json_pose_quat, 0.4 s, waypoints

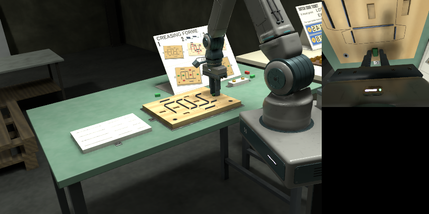R 178 -380 37, 0 0 -100, 36 -93 0, 24. Base. Camera 554 857 517, -10 -92 -38, -98 15 -10
{"arm": {"position": [0.178, -0.380, 0.037], "rotation": [0.002, 0.984, 0.181, -0.001], "gripper": 0.024}, "base": [0.000, 0.000, 0.000]}

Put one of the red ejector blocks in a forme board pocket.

{"arm": {"position": [0.174, -0.382, 0.051], "rotation": [0.001, 0.984, 0.180, 0.002], "gripper": 0.032}, "base": [0.000, 0.000, 0.001]}
